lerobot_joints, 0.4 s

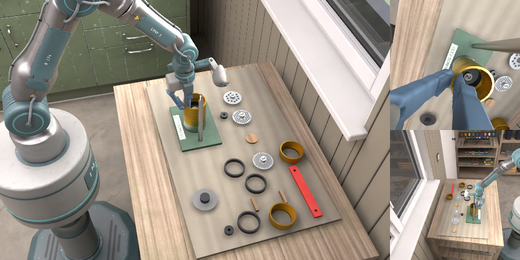R joints -18 27 113 -1 39 91, 502 153 138, 1 0 -100, 95 30 1, 6. Torso joints 200. Base. Camera 492 -837 1182, 3 64 -77, 100 -4 0
{"j1.pos": -18.2, "j2.pos": 27.1, "j3.pos": 112.9, "j4.pos": -0.7, "j5.pos": 39.4, "j6.pos": 91.1, "grip.pos": 7, "t1.pos": 200.0, "forward.pos": 0.0, "left.pos": 0.0, "turn_left.pos": 0.0}

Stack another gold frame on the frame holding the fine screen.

{"j1.pos": -18.2, "j2.pos": 27.3, "j3.pos": 112.7, "j4.pos": -0.7, "j5.pos": 39.5, "j6.pos": 91.2, "grip.pos": 31, "t1.pos": 200.0, "forward.pos": 0.0, "left.pos": 0.0, "turn_left.pos": 0.0}
